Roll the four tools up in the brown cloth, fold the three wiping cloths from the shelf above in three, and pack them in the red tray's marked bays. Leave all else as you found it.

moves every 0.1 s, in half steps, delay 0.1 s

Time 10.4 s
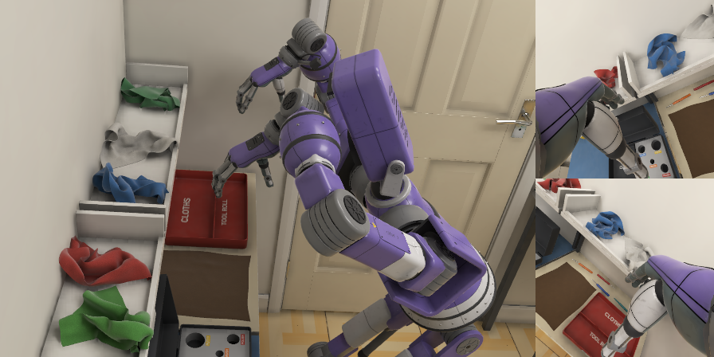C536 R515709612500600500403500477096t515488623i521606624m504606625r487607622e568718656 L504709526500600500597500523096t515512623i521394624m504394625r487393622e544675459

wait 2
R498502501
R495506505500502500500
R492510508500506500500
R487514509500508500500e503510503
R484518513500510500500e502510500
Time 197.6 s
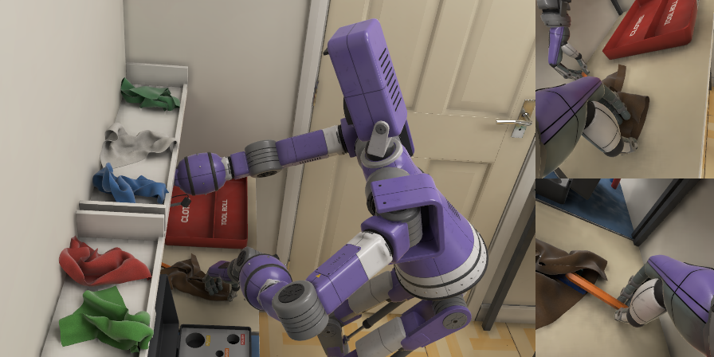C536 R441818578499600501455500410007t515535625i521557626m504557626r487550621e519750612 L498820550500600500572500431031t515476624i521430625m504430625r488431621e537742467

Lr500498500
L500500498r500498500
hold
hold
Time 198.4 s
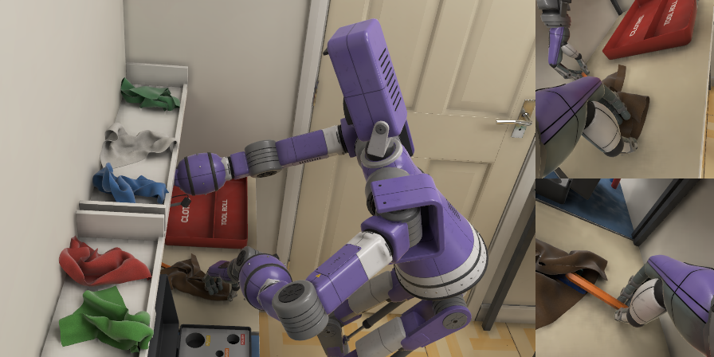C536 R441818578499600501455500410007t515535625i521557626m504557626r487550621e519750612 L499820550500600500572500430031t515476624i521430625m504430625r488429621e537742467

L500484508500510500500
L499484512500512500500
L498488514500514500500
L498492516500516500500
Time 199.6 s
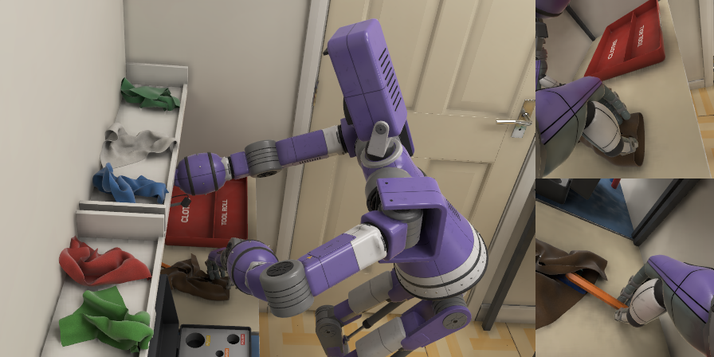C536 R441818578499600501455500410007t515535625i521557626m504557626r487550621e519750612 L498816559501600500547499412031t515476624i521430625m504430625r488429621e530733474

L498506516500514500500
L498512510500510500500
L499520506500506500500
L501522502
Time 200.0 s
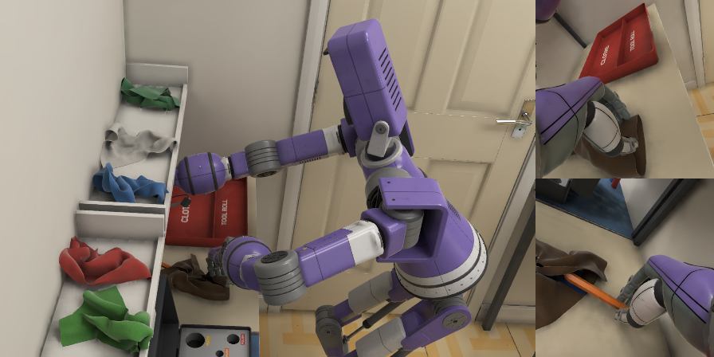C536 R441818578499600501455500410007t515535625i522557626m504557626r487550621e519750612 L498818562500600500540499408031t515476624i521430625m504430625r488429621e526731479

L501518502
hold
hold
hold
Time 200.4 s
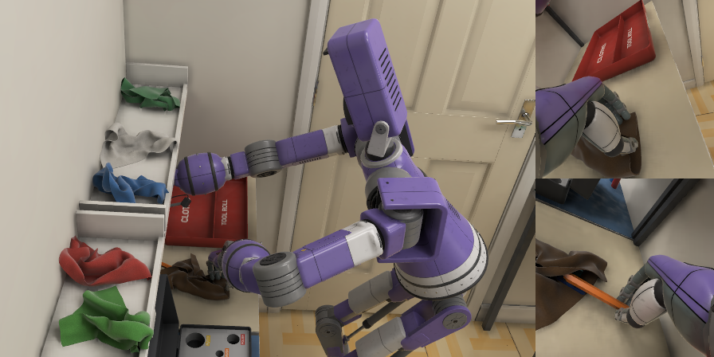C536 R441818578499600501455500410007t515535625i522557626m504557626r487550621e519750612 L498821562500600500539500408031t515476624i521430625m504430625r488429621e526733480

hold
L500502498
L500504500
L500506500
L500506500
hold
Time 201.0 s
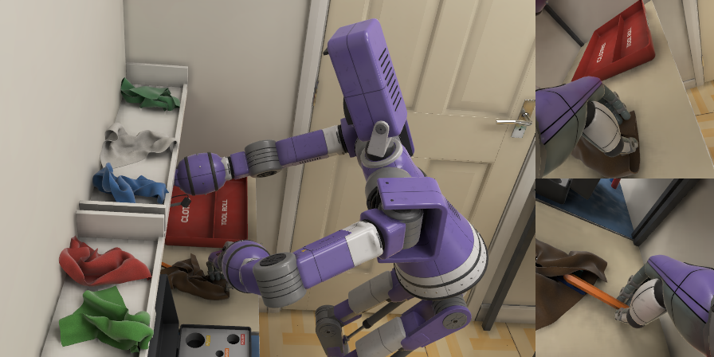C536 R441818578499600501455500410007t515535625i522557626m504557626r487550621e519750612 L498822562500600500539500408031t515476624i521430625m504430625r488429621e526733480

L500504500
L500504500
L500504500
L500504498500500500500
Rt502517495
hold
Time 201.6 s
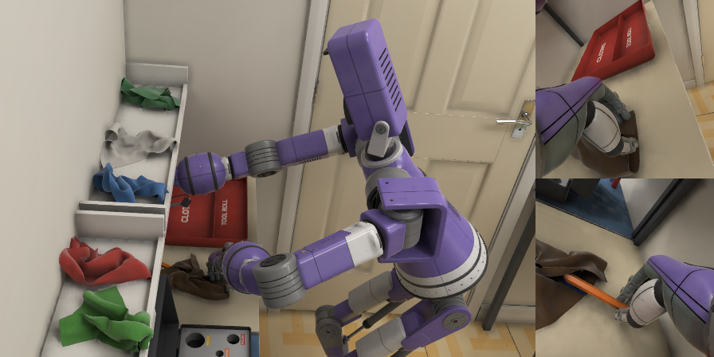C536 R441818578499600501455500410007t515535625i522557626m504557626r487550621e519750612 L498822562500600500539500408031t515476624i521431625m504430625r488429621e526734480

L500504500
hold
Lt500499500m500501500r500501500
Lt500495500i500504500m500505500r500505500
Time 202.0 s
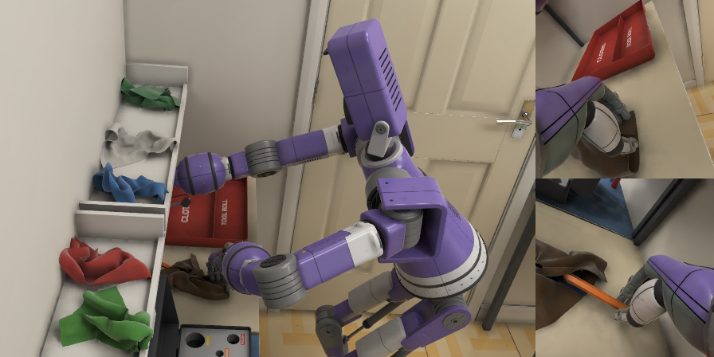C536 R441818578499600501455500410007t515535625i522557626m504557626r487550621e519750612 L498822562500600500540500408031t515476624i521431625m504430625r488429621e526734480

hold
Lt500495500i500504500m500505500r500505500
Lt500495500i500504500m500505500r500505500
Li500504500m500505500
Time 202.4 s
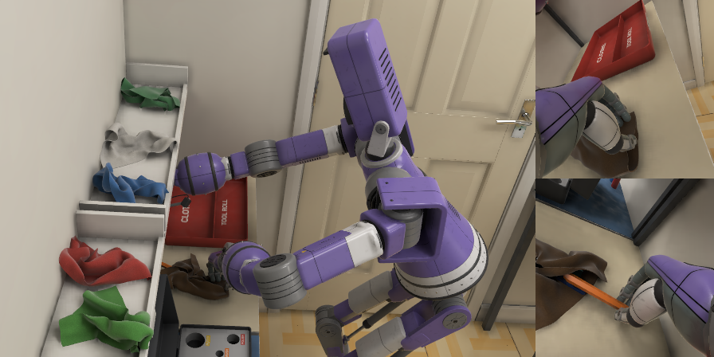C536 R441818578499600501455500410007t515535625i522557626m504557626r487550621e519750612 L498822562500600500539500408021t515471624i521434625m504435625r488435621e526734480

L500506498t500496500i500504500m500505500r500505500
Lt500496500i500504500m500506500r500505500
L500504498t500495500i500504500m500506500
Lt500495500i500505500m500506500r500505500
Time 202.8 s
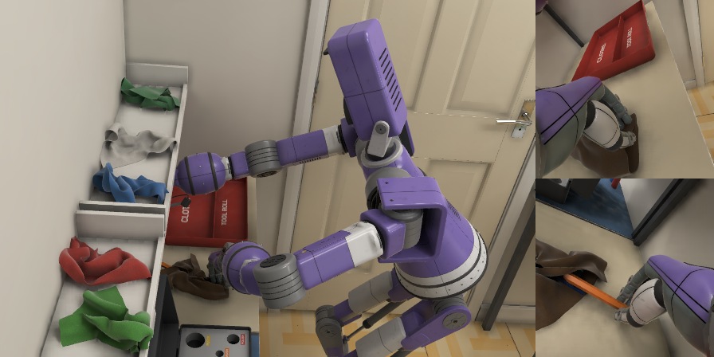C536 R441818578499600501455500410007t515535625i522557626m504557626r487550621e519750612 L498822562500600501539500408012t515467625i521439625m504441626r488441621e526734480

Lt500495500i500505500m500506500r500505500
Lt500494500i500505500m500506500
Lt500494500i500505500m500506500r500505500
Lt500494500i500505500m500506499r500505500
